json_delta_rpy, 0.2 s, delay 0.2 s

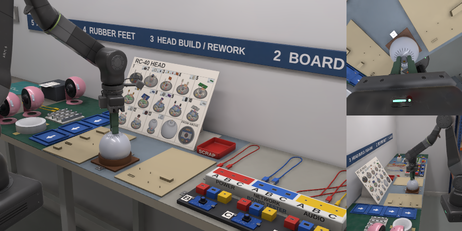R 398 -227 118, 0 0 -100, -68 -73 0, 17. Base. Camera -630 -959 596, 84 43 -33, 45 -89 1

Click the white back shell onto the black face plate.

{"arm": {"grip": 0.28}}
